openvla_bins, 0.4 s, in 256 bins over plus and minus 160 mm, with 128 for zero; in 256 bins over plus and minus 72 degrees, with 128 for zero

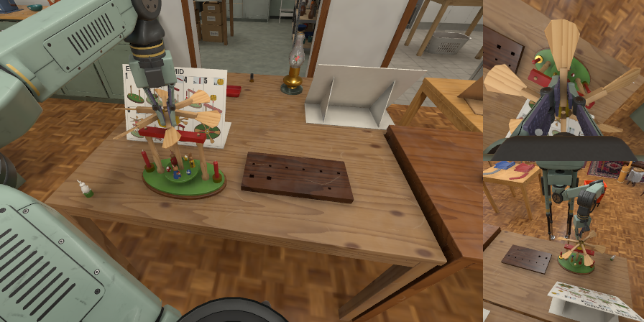R -188 -110 553, 0 72 70, -95 22 -23, 11. Base. Camera 591, 0 -72 -69

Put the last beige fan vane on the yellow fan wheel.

128 128 128 128 128 128 46 128 128 128
